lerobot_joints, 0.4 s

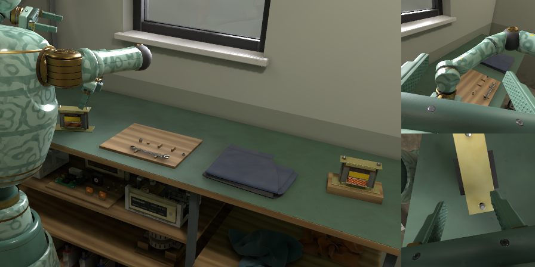R joints 94 27 -104 88 -94 71 -71, 493 -56 131, -9 35 -93, 96 28 1, 64. L joints 113 50 -87 136 61 -27 -127, 400 -11 472, 38 -91 -18, -92 -35 -15, 110. Torso joints 341. Base. Camera -1065 -927 815, 89 20 -42, 25 -97 7
{"right_j1.pos": 94.3, "right_j2.pos": 27.2, "right_j3.pos": -103.9, "right_j4.pos": 87.9, "right_j5.pos": -94.4, "right_j6.pos": 70.6, "right_j7.pos": -71.1, "right_grip.pos": 58, "left_j1.pos": 113.0, "left_j2.pos": 50.3, "left_j3.pos": -87.1, "left_j4.pos": 135.8, "left_j5.pos": 60.8, "left_j6.pos": -26.6, "left_j7.pos": -126.6, "left_grip.pos": 100, "t1.pos": 340.7, "forward.pos": 0.0, "left.pos": 0.0, "turn_left.pos": 0.0}

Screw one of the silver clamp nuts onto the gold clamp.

{"right_j1.pos": 100.8, "right_j2.pos": 39.0, "right_j3.pos": -111.5, "right_j4.pos": 96.3, "right_j5.pos": -98.5, "right_j6.pos": 74.2, "right_j7.pos": -76.6, "right_grip.pos": 20, "left_j1.pos": 112.8, "left_j2.pos": 50.2, "left_j3.pos": -87.1, "left_j4.pos": 135.8, "left_j5.pos": 60.6, "left_j6.pos": -26.7, "left_j7.pos": -126.5, "left_grip.pos": 100, "t1.pos": 341.5, "forward.pos": 0.1, "left.pos": -0.1, "turn_left.pos": 0.0}
